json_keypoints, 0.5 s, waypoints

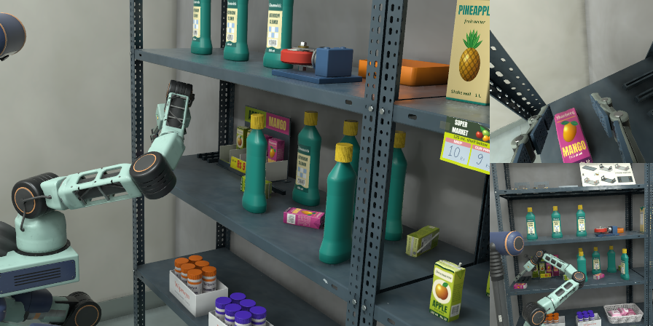R 484 175 83, 19 73 -66, 97 -22 4, 66. Base. Camera -351 -1632 532, 52 82 -25, 85 -53 3
{"arm": {"points": [460.6, 88.0, 162.1, 442.1, 184.7, 81.2, 525.5, 165.4, 84.5]}, "base": [0.0, 0.0, 0.000]}

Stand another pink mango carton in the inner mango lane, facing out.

{"arm": {"points": [457.0, 96.3, 156.9, 422.8, 188.6, 76.0, 508.2, 180.5, 76.2]}}
